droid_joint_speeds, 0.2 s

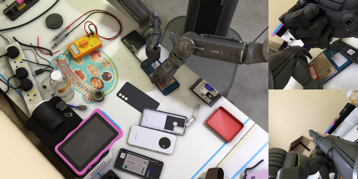R joints 15 50 -76 109 76 57 46, 401 -86 132, 40 88 23, 88 -45 18, 0, tips 59 78 67, 20 36 49, 5 35 43, -10 34 39, -24 31 41. L joints 64 15 -102 100 25 -60 70, 435 -83 19, 0 0 -100, -83 56 0, 41, tips 13 -3 99, 13 -76 99, 5 -37 62, -8 -33 56, -18 -33 50. Torso joints 717. Base. Camera 1045 67 1380, -36 -16 -92, -34 94 -3

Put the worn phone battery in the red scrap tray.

[0.00, 0.00, 0.00, 0.00, 0.00, 0.00, 0.00, 1.00, 0.000, 0.000, 0.000, 0.000, 0.000, 0.000, 0.000, 0.000, 0.000, 0.000, 0.000, 0.000, 0.000, 0.000, 0.000, -0.01, -0.01, 0.00, -0.03, -0.01, 0.02, 0.00, 0.49, 0.000, 0.000, 0.000, 0.000, 0.000, 0.000, 0.000, 0.000, 0.000, 0.000, 0.000, 0.000, 0.000, 0.000, 0.000, 0.000, 0.000, 0.000, 0.00]
